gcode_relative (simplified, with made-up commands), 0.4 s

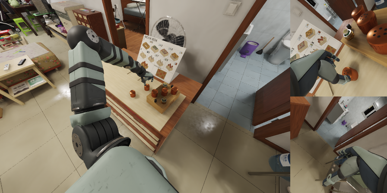R 345 -459 288, 1 -1 -100, 100 -4 1, 81, tips 13 -10 103, 18 89 104, 3 90 105, -11 90 102. L 523 401 96, 1 0 -100, -98 19 0, 36, tips 13 -6 104, 12 -73 105, 6 -36 62, -8 -34 55. Base. Head 43 52. Camera 108 52 617, 45 42 -79, 68 -73 0

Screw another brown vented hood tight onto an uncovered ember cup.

T2 G91 G1 X-0.9 Y15.5 Z-14.7 A-0.3 B0.3 C15.3 S36.0
